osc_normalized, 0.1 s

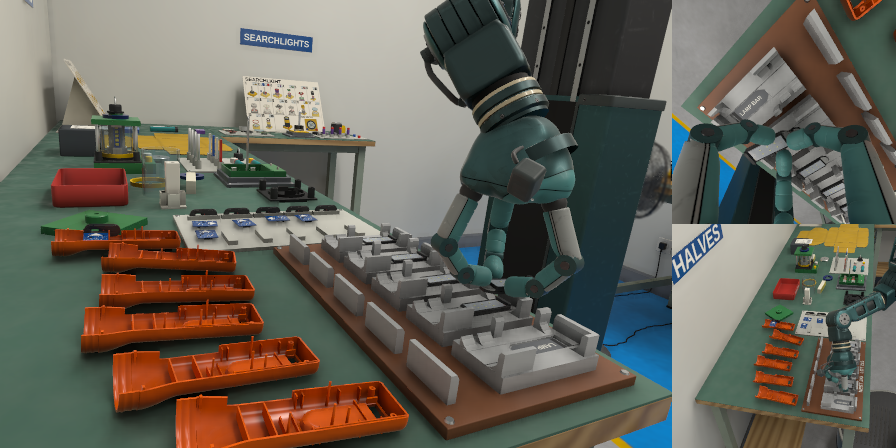R 240 293 55, 1 -1 -100, 41 -91 1, 18, tips 0 -20 137, 11 6 133, -16 9 137. Base. Camera 537 634 225, -35 -90 -27, -94 34 8

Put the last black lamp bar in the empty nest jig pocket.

[-0.007, 0.066, -0.002, 0.004, 0.012, 0.065, 0.97, 0.000, 0.000, 0.000, 0.000, 0.000, 0.000, 0.006, -0.006, -0.005, 0.000, 0.000, 0.000]
